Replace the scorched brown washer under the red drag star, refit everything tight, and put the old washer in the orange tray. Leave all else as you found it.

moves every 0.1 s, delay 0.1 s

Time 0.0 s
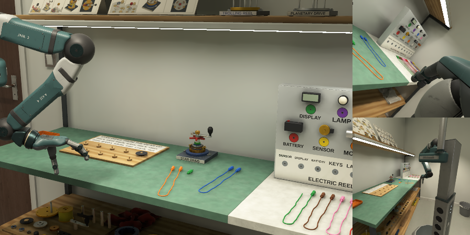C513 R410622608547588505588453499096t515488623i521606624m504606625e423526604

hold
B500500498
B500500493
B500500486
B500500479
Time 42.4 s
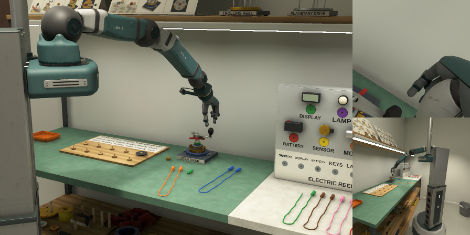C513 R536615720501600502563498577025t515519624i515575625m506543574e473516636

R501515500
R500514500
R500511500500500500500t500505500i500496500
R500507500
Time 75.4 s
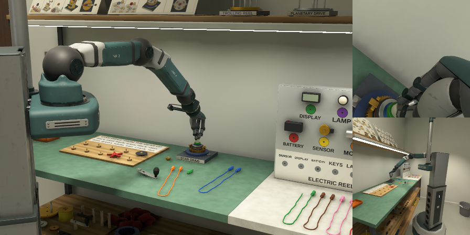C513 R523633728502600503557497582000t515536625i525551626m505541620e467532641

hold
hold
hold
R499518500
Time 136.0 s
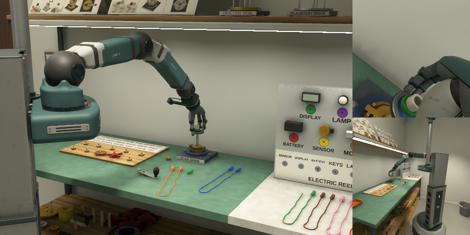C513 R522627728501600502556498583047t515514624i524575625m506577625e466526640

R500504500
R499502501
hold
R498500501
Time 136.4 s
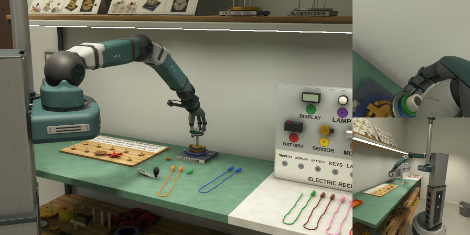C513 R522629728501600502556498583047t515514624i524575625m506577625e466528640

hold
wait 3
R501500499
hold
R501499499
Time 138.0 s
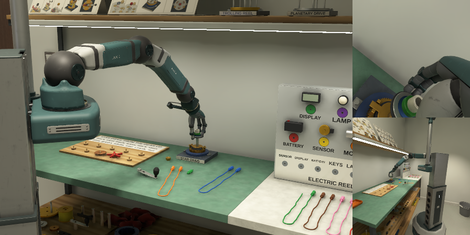C513 R522631728501600502556498583047t515514624i524575625m506577625e467530641

hold
R500501500
hold
R500501500
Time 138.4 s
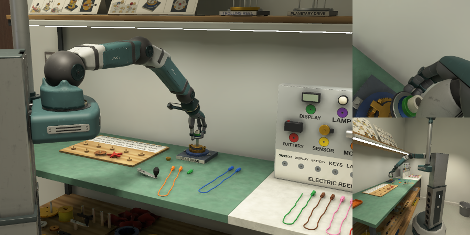C513 R522632728501600502556498583047t515514624i524575625m506577625e467530641

R500502500
R500504499
R500507499
R500510500
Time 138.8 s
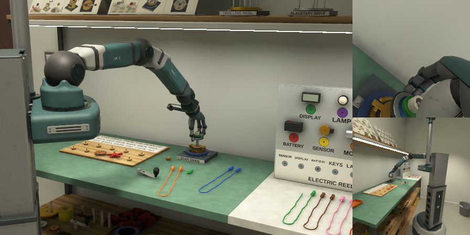C513 R522633728501600502556498583047t515514624i524575625m506577625e467532641

R500512500
R500513500
R501512500
R500512499
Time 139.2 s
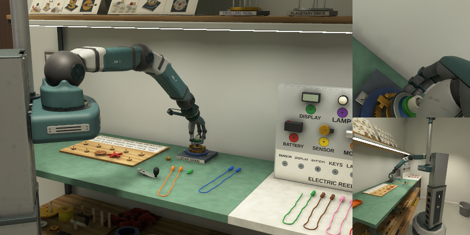C513 R522639728501600502556498583047t515514624i524575625m506577625e467536641

R500508500
R500505500t501505500i500498500m500497500
Rt500502500i500499500m500499500
Rt500499500i500501500m500501500
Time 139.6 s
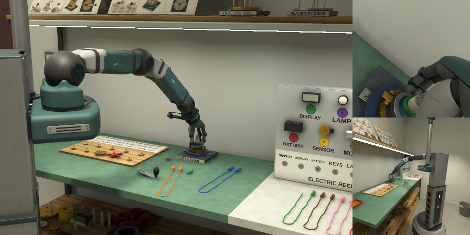C513 R522642728501600502556498583047t515514624i524575625m506577625e467540641

Rt500497500i500503500m500503500
Rt500495500i500505500m500505500
Rt500491500i500512500m500510500
Rt500495500i500510500m500508500
hold
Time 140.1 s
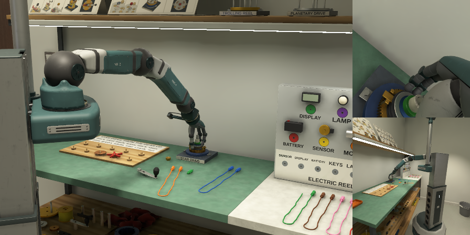C513 R522642728501600502556498583058t515508624i524581626m506583625e467540641

R500498500t500496500i500506500m500505500
R500491499t500488500i500512500m500512500
R499482498t500489500
R499472497
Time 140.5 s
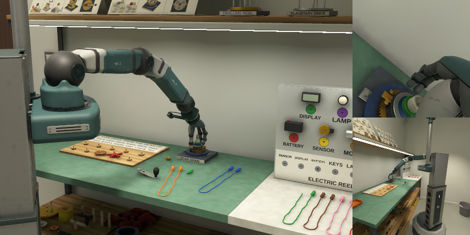C513 R522641728501600502556498583076t515501625i524592626m507592626e467538641

R499466496
R499469496
R499477497
R500488499
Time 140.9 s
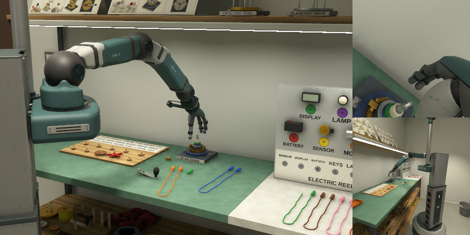C513 R521628727501600502557498582090t515494624i524599626m507599625e466525640

hold
hold
hold
Rt500499500i499501500m499494500
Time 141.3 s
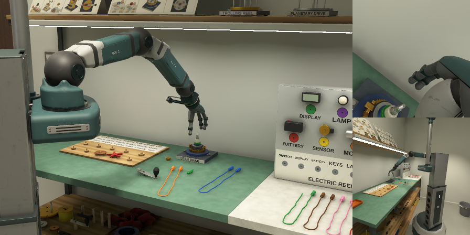C513 R521625726501600502557498582090t515494624i524599626m507599625e466523639

Rt500497500i496504500m498472493
Rt500495499i493505499m499451472
Rt500495499i493505499m500454457
Rm503474459
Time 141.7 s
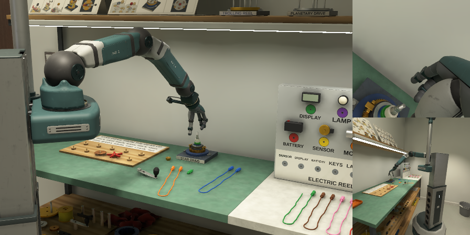C513 R521625726501600502557498582076t515490624i519604625m503559608e466523639

Rm501492479
Rm500498493
Rm500500496
hold
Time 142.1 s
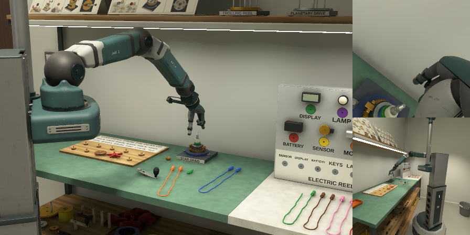C513 R521625726501600502557498582071t515488623i516604624m506543578e466523639

hold
R492500499500499500500t500510501i499494501
R482499498500498500500t500516501i499487501
R470499497500497500500t500515501i500488501
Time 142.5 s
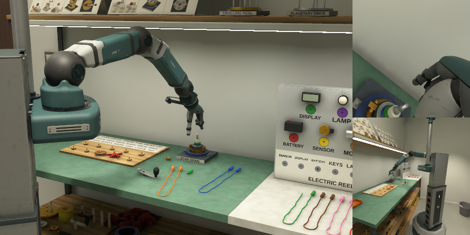C513 R519625726501600502556498583063t515493624i515600626m506544575e466522640

R459500496500495500500t500512500i500493499
R450503496500493500500t500513500i500492499
R445507495500493500500t500513500i500490500
R443510495500492500500t500505500i500489500
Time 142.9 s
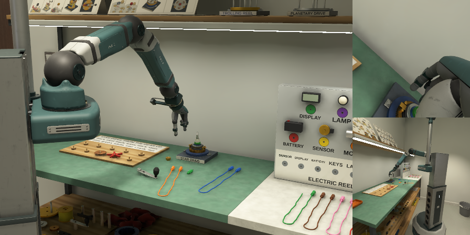C513 R500626724501600502548497587039t515511624i515586625m506544575e459513641

R442512495499492500500t500503500i500495500
R442513495499492501500t500502500i500495500
R442513496500491501500
R442512496500491500500t500501500i500497500m500500499
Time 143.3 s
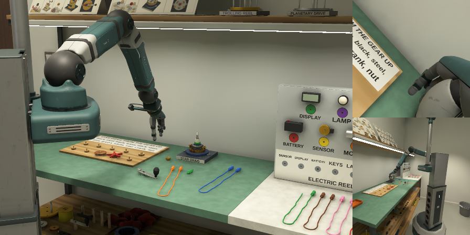C513 R475631722501600502537498593030t515516624i515578626m506544575e450508644

R442512496500490500500t500505499i500493499m500500497
R442513496500490500500t500501500i500500499m501500500
R443513495500491501500i500501500m500500501
R447512496500491501500
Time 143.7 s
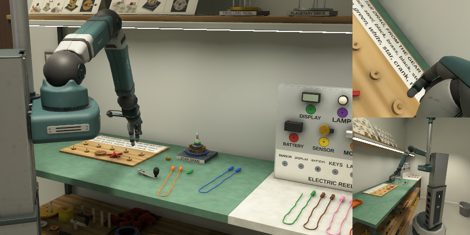C513 R451636720501600502523498597025t515519624i515574625m507544573e439507647

R454511496500492500500
R466510497500494500500
R478508499500496500500
R489505500
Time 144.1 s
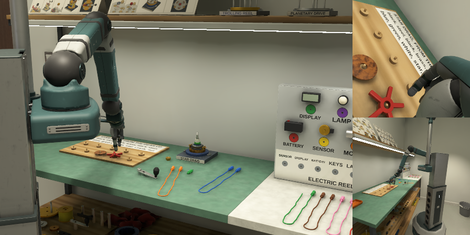C513 R434641718501600502512498599027t515518624i515576625m506544574e429509650

R496502500
hold
hold
R501504502
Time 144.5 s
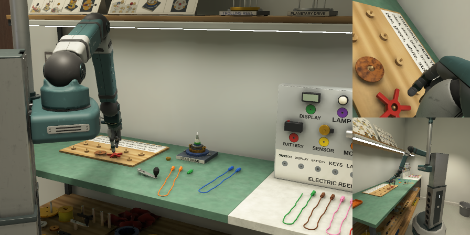C513 R432642718500600502511498599027t515518624i515576625m506544574e428510650

R501509505
R501512504
R501513502
R500512500
